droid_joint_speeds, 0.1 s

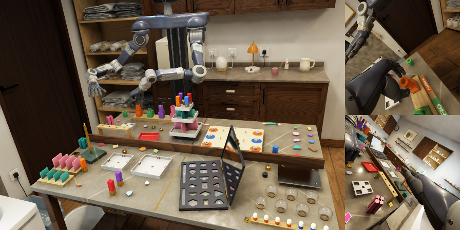R joints 71 50 -73 74 102 -51 -64, 579 -303 173, 36 30 -88, 68 56 47, 30, tips 56 103 74, 27 144 97, 4 153 102, -17 144 97, -40 123 85. L joints 10 50 -71 74 72 -61 -41, 446 -113 109, 0 -7 -100, 0 100 -7, 40, tips 15 -18 125, 24 -74 126, 7 -74 125, -10 -40 62, -22 -39 56. Torso joints 704. Base. Camera 1916 733 752, -85 -35 -40, -34 93 -9

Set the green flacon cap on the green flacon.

[0.00, 0.00, 0.00, 0.00, 0.00, 0.00, 0.00, 0.69, 0.000, 0.000, 0.000, 0.000, 0.000, 0.000, 0.000, 0.000, 0.000, 0.000, 0.000, 0.000, 0.000, 0.000, 0.000, 0.00, 0.07, 0.04, 0.09, 0.00, -0.09, 0.11, 0.57, -0.001, -0.018, 0.000, 0.000, 0.000, 0.000, 0.000, 0.000, 0.000, 0.009, 0.009, 0.022, 0.000, 0.000, 0.000, 0.001, 0.000, 0.000, 0.00]
